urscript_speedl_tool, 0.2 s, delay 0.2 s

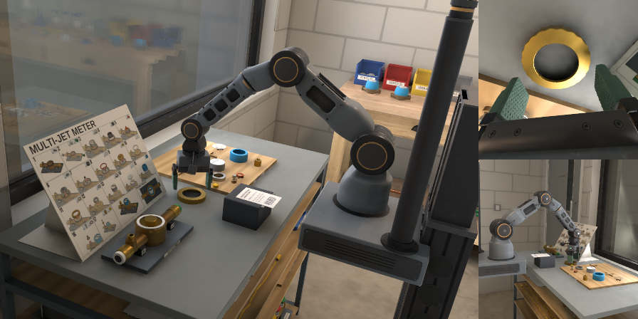R -86 653 1336, -1 100 1, -97 0 -24, 94. Base. Camera 694, 4 38 92, 100 -10 0

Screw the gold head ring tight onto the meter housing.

speedl(in_tool([0.016, 0.001, 0.005, 0.00, 0.00, 0.00]), a=5)
rq_move(0)
set_base([0.000, 0.000, 0.00])
